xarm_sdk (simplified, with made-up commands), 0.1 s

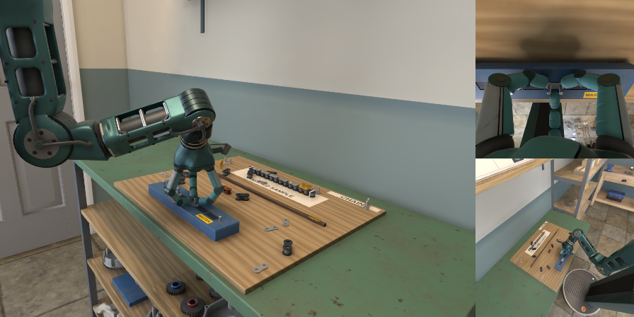R 358 -49 39, 0 0 -100, -48 -88 0, 25, tips 0 -21 136, 18 10 136, -18 10 136. Base. Camera -4 -648 368, 60 74 -30, 78 -62 3
arm.set_servo_cartesian([358.3, -49.0, 39.2, 179.9, 0.0, -28.4])
arm.set_gripper_position(144)
arm.move_thumb(0.0, -21.1, 136.1)
arm.move_index(17.5, 10.1, 135.9)
arm.move_middle(-18.2, 10.5, 136.2)
base.move(0.0, 0.0, 0.0)

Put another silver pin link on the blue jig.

arm.set_servo_cartesian([358.3, -49.1, 51.1, 179.9, -0.1, -28.4])
arm.set_gripper_position(143)
arm.move_thumb(0.0, -21.2, 136.0)
arm.move_index(17.5, 9.7, 135.9)
arm.move_middle(-17.9, 10.5, 136.0)
base.move(-0.1, 0.0, 0.0)
